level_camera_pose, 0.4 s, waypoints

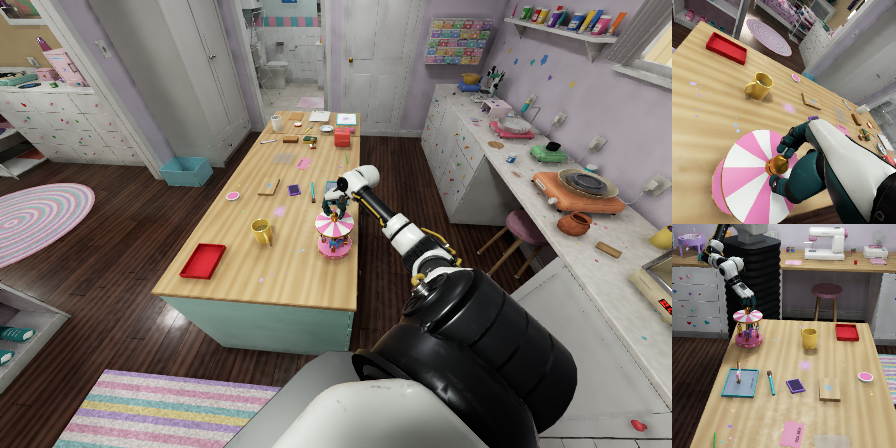R -7 601 619, 1 100 -1, -85 1 53, 33, tips 16 22 124, 24 70 125, 6 70 125, -10 41 61, -22 40 55. Base. Head -44 47. Camera 803, 0 73 69, 100 0 0
R498650405501600499415501553033t500500500i500500500m500500500r500500500l500500500 B500500500 E500500

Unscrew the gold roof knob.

R498650405500600500477500597032i500501500r500500504l501499503 B500501501 E503499
